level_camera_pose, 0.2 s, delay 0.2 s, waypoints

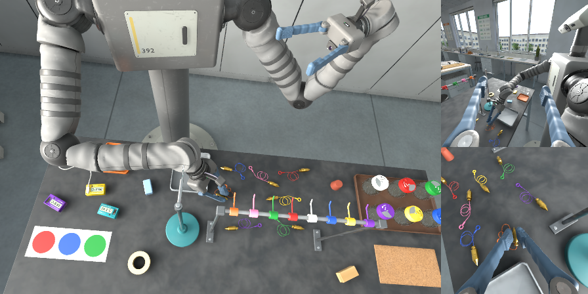R 96 923 239, 53 81 -25, -42 0 -91, 8. L 231 489 489, -91 7 -42, -40 14 90, 124. Camera 949, 9 91 41, 100 -10 0
R524731310553581475458500409008 L558622372409507458460514590124

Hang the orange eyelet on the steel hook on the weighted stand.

R522731307553581476457501410009
